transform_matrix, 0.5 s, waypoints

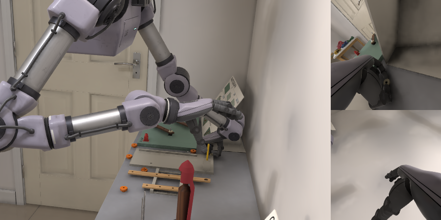R 351 -149 346, 70 8 -71, 60 48 64, 96, tips 15 -12 123, 26 105 124, 5 106 125, -16 106 122, -40 102 103. L 368 464 -3, 0 1 -100, 84 -54 0, 6, tips 15 -30 108, 22 -59 109, 5 -43 68, -11 -40 60, -27 -38 55. Base. Camera 294 -1050 690, -9 95 -31, 99 11 6
right matrix: -0.390 0.596 0.702 0.351 0.874 0.480 0.078 -0.149 -0.291 0.644 -0.708 0.346; gripper: 0.096; thumb: 0.015 -0.012 0.123; index: 0.026 0.105 0.124; middle: 0.005 0.106 0.125; ring: -0.016 0.106 0.122; little: -0.040 0.102 0.103
left matrix: 0.544 0.839 0.003 0.368 0.839 -0.544 0.006 0.464 0.007 0.000 -1.000 -0.003; gripper: 0.006; thumb: 0.015 -0.030 0.108; index: 0.022 -0.059 0.109; middle: 0.005 -0.043 0.068; ring: -0.011 -0.040 0.060; little: -0.027 -0.038 0.055
base: 0.000 0.000 0.000

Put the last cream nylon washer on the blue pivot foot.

right matrix: -0.390 0.596 0.702 0.351 0.873 0.481 0.077 -0.149 -0.291 0.644 -0.708 0.346
left matrix: 0.610 0.793 0.001 0.327 0.793 -0.610 0.005 0.470 0.005 -0.002 -1.000 0.060; gripper: 0.000; thumb: 0.016 -0.035 0.106; index: 0.022 -0.055 0.107; middle: 0.005 -0.045 0.064; ring: -0.012 -0.042 0.057; little: -0.027 -0.039 0.053
